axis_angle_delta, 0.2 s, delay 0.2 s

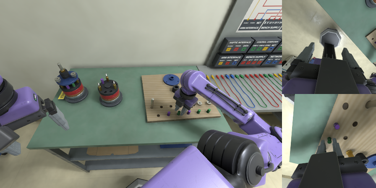R 295 -415 56, -1 0 -100, 100 8 -1, 26. L 349 85 307, 0 0 -100, 0 -100 0, 94. Base. Head -34 49. Camera 115 -44 591, 55 -37 -75, -56 -83 0

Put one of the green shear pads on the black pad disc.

right position: 0.0 0.0 -1.6; rotation: -0.21 -0.96 -0.19 0.2
left position: 0.0 0.0 0.0
base: 0.0 0.0 0.0
